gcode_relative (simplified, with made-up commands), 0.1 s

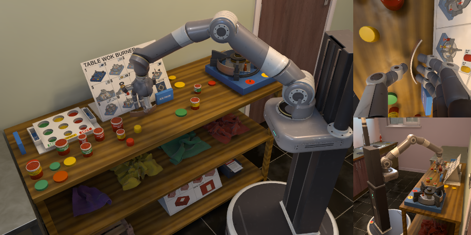R 695 -272 53, 4 -11 -99, 35 -93 12, 22, tips 0 -23 176, 30 21 178, 0 22 178, -30 21 178. Base. Camera 619 1108 1010, -5 -80 -60, -100 9 -4

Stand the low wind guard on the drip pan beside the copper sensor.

G91 G1 X-0.8 Y0.7 Z-6.4 A0.0 B0.0 C0.0 S21.7
